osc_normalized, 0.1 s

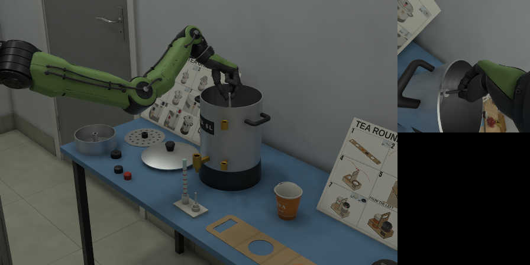R 454 -682 280, -40 -24 -88, 51 -86 0, 1, tips 15 37 124, 24 53 125, 6 54 125, -10 43 55. Base. Camera -1312 -847 1026, 89 13 -44, 14 -99 -1

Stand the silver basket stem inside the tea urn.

[0.003, 0.002, -0.017, 0.000, 0.000, 0.000, 1.00, 0.000, 0.000, 0.000, 0.000, 0.000, 0.000, 0.000, 0.000, 0.000, 0.000, 0.000, 0.000, 0.000, 0.000, 0.000]
